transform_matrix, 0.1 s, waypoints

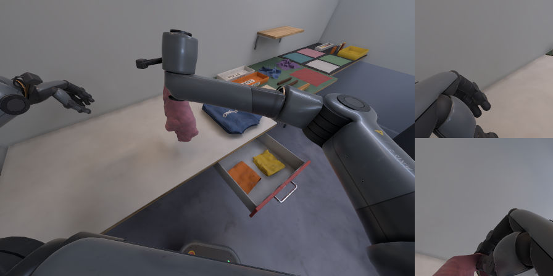R 626 205 1236, 53 24 -81, 78 24 58, 0, tips 14 43 123, 24 50 125, 6 51 126, -13 48 121. L 477 496 1139, 31 -31 -90, -87 -47 -14, 34, tips 16 -22 123, 26 -72 125, 6 -72 125, -15 -72 121. Base. Head 9 49. Camera 128 12 1437, 65 10 -75, 15 -99 0
right matrix: -0.329 0.781 0.530 0.626 0.942 0.236 0.237 0.205 0.061 0.578 -0.814 1.236; gripper: 0.000; thumb: 0.014 0.043 0.123; index: 0.024 0.050 0.125; middle: 0.006 0.051 0.126; ring: -0.013 0.048 0.121
left matrix: 0.377 -0.872 0.312 0.477 -0.828 -0.469 -0.309 0.496 0.415 -0.142 -0.899 1.139; gripper: 0.034; thumb: 0.016 -0.022 0.123; index: 0.026 -0.072 0.125; middle: 0.006 -0.072 0.125; ring: -0.015 -0.072 0.121
base: 0.000 0.000 0.000
head: 0.150 0.849

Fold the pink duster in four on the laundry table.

right matrix: -0.331 0.783 0.526 0.627 0.941 0.234 0.244 0.205 0.068 0.576 -0.815 1.236; gripper: 0.001; thumb: 0.023 0.080 0.102; index: 0.022 0.026 0.112; middle: 0.006 0.036 0.118
left matrix: 0.375 -0.875 0.306 0.477 -0.832 -0.463 -0.306 0.496 0.410 -0.140 -0.901 1.139; thumb: 0.017 -0.021 0.123
head: 0.158 0.843
